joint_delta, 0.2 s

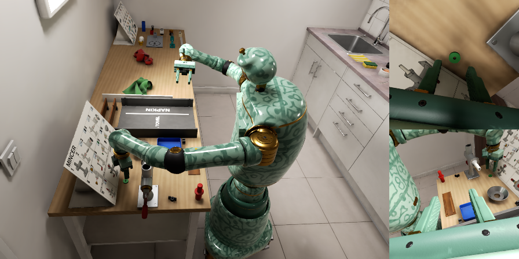R joints 49 68 -21 106 -68 94 -88, 426 -243 1122, -5 94 -34, 100 5 0, 50. L joints 95 21 -102 56 -112 91 -136, 628 189 864, 1 0 -100, -59 81 0, 43. Torso joints 286. Base. Camera 318 942 1811, 1 -76 -65, -99 -9 8

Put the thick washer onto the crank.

R501499499499499500500500 L480495502485501481500500 B500500500
